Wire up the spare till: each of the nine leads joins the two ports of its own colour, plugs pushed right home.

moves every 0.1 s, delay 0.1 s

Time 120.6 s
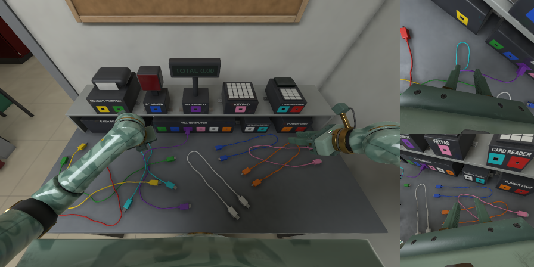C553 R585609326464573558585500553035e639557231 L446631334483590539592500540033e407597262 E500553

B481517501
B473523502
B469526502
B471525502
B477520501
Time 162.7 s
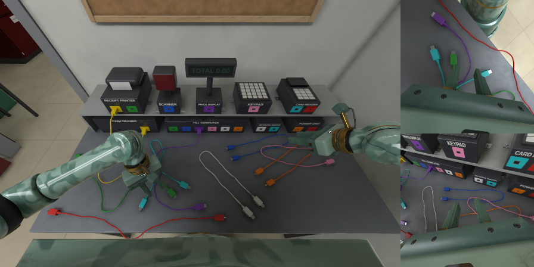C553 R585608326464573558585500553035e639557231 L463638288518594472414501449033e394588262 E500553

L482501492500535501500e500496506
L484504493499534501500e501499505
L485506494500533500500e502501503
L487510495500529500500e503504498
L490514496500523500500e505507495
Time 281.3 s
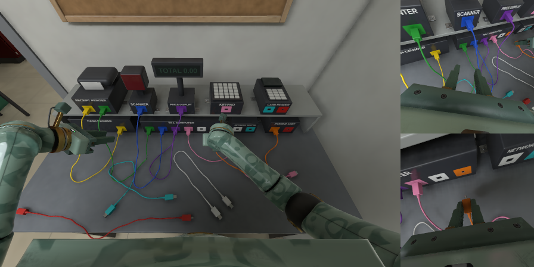C553 R520646346500587550600500499018e569604267 L423609327536573558585500447034e395597230 E500553

R501502501
hold
hold
R501500503
R501500508
R501499515501500500500
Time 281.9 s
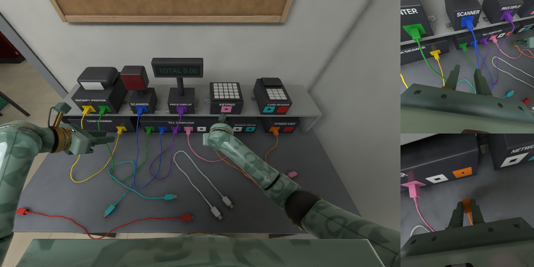C553 R520647348500587550600500500018e569603268 L423609327536573558585500447034e395597230 E500553

R502499520
R502499521e497490517
R502499520e497489516
R502499517e496492512
R501499513e496494509
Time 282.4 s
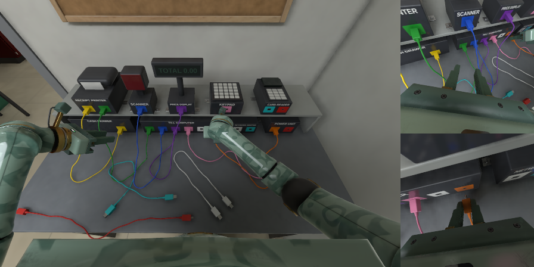C553 R521647358500586550600500500018e567599275 L423609327536573558585500447034e395597230 E500553

R500500510501501500500e497495507
R500499510
R500500511
R500500512
R500501512502500500500
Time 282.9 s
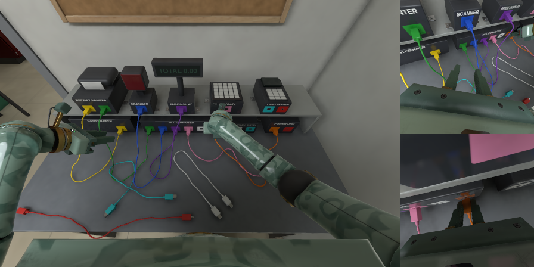C553 R521647363501586550600500499018e565596279 L423609327536573558585500447034e395597230 E500553

R501501510
hold
hold
R500501508 L508503500499504500500
R500500505 L517505496499508501500
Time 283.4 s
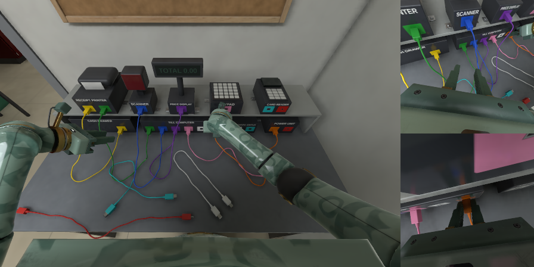C553 R521647364501587550600500499018e564596281 L423609327536573558585500447034e395597231 E500553

R500500502502500500500 L530508491499514501500
R500499500501500500510 L542511485499520501500e503502504
R500499499 L549513481499524502500e505504508
R500499499501500501514 L551513480498526502500e506504512
R500496496 L552513479498526502500e507504516
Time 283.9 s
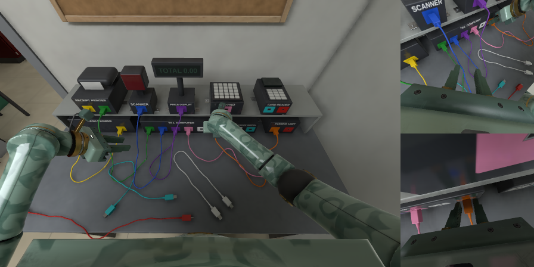C553 R521647363501586550600500499028e565596279 L441614320550575544566501425034e396598231 E500553

R500490494 L552513479499526502500e510505518
R501483486 L551514478499526502500e513507520
R501476477 L551513478499526502500e516507523
R505475465498499499500 L550513479499526503500e520508524
R510475457495497499500 L550513479500526503500
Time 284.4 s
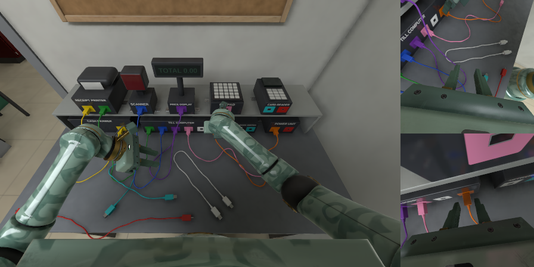C553 R521640357500586551600501499034e568599275 L468621309561578515523500403034e403601241 E500553

R517478453492495500500 L550512479500526503500
R526481453489494499500e516511476 L550511478500526502500e530506527
R534483458488492499500e519507480 L549510479500526502500e534506526
R541485464488491498500e522504483 L549510479501526503500e538504526
R548487474491489498500 L548511480501526503500e540502524
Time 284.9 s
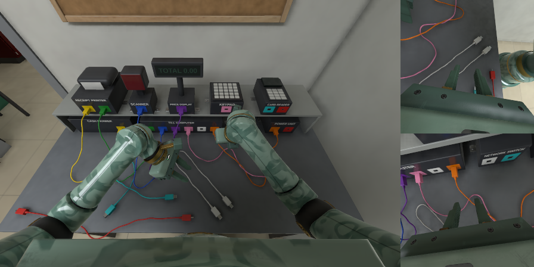C553 R532629334496592538600500509034e576605262 L495628298557580485475500403034e418605255 E500553

R552487484495487499500 L547513480501525502500e543500521
R554485492499487500500 L546515481502525502500e545499517
R554483497504487501500e542489482 L544517482502524502500e546498513
R553481500509487503500e539490473 L537519485502520501500
R551480502514487505500e533492465 L527521489501514501500
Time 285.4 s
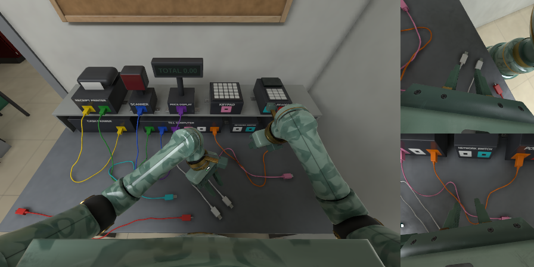C553 R558621326489594532595500531034e596602253 L520636287541583463433500426034e441605266 E500553

R548478502518487508500e523496456 L516518494501508501500
R543479501521488510500e511500455 L507513497501504500500
R533483500518491509500e503502464 L502507499
R522489499513495506500
R511495499506498503500
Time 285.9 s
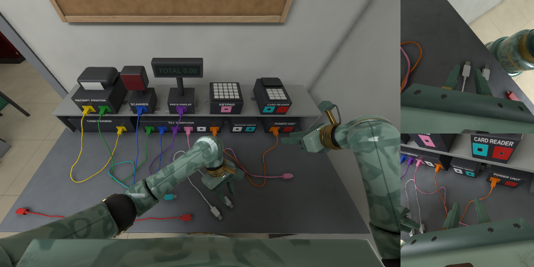C553 R582610327467577554586500551034e607600233 L528644284534584458422500437034e452604266 E500553

L499500500
hold
hold
hold
R500500500501500500500
L499499500
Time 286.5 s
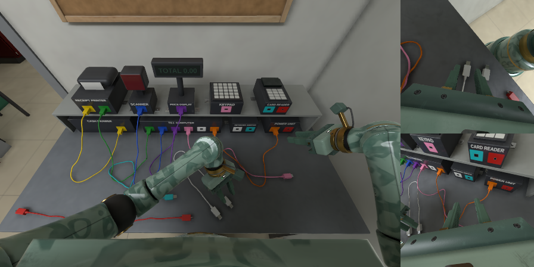C553 R585609327464573558585500553034e606601230 L528644284534584458422500437034e451604265 E500553

R499500500500500500500
hold
R500499500
hold
hold
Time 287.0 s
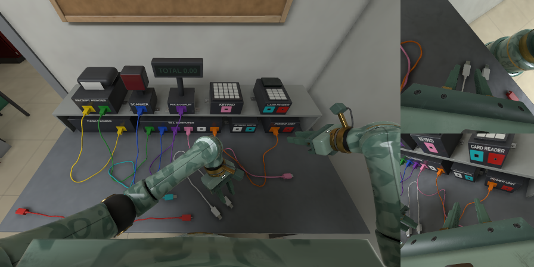C553 R585609327464573558585500553034e606601230 L528644284534584458423500437034e451604265 E500553

L501502498
L502506496501500501500
L503512494502500502500
L504516493503501502500
L503518495
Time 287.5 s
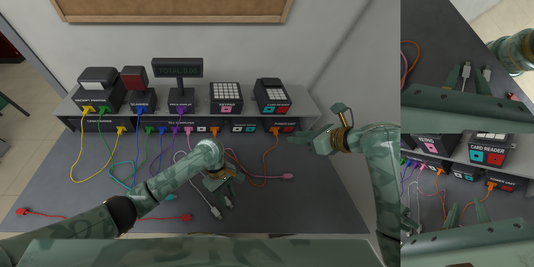C553 R585609327464573558585500553034e606601230 L529647283533585459422500437034e452605264 E500553

L502516497501500501500
L501512498
L500508499
hold
hold
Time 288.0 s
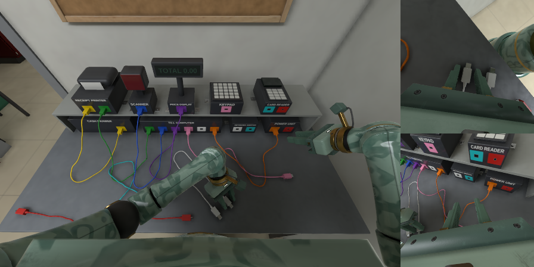C553 R585609327464573558585500553034e606601230 L530654281531586460422500438034e454606262 E500553

hold
L500500500500500500466
hold
hold
hold
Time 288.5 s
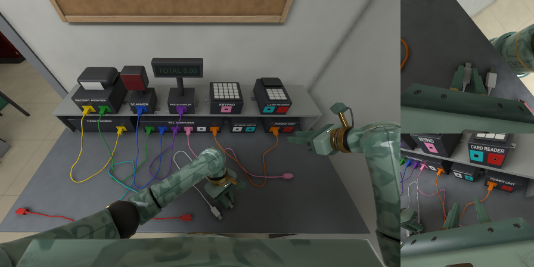C553 R585609327464573558585500553034e606601230 L530654281531586461422500438018e454606262 E500553

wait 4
L500500500501500500504
hold
L499498499500500500511
L499494499
L500487500500500500504
L500479500
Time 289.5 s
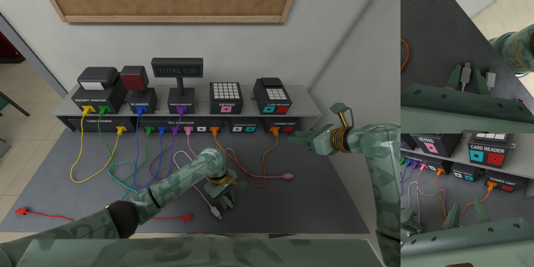C553 R585609327464573558585500553034e606601230 L530653281531587461422500438033e453606262 E500553

L500477499
L500482499
L500489500
L500495500
hold
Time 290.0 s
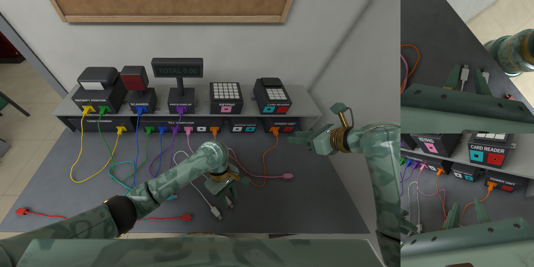C553 R585609327464573558585500553034e606601230 L530644281531587461422500437033e452605265 E500553

hold
hold
L500503500e503502496
L500507500
L500512500
L500516500500499500500
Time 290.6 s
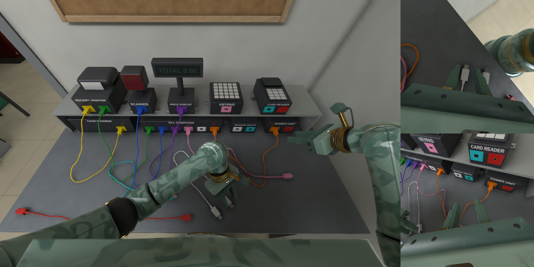C553 R585609327464573558585500553034e606601230 L530646281531587461422500437033e453605264 E500553

L500518500
L500516500
L500512500
L500507500
hold
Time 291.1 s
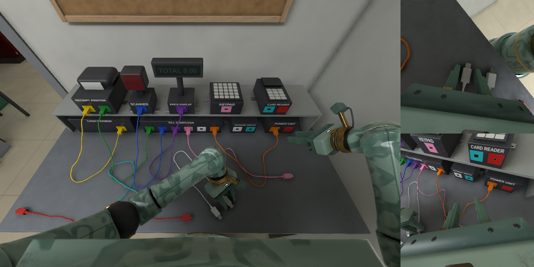C553 R585609327464573558585500553034e606601230 L530654281532586461422500437033e454606261 E500553

hold
L499500500500500500467
hold
hold
hold
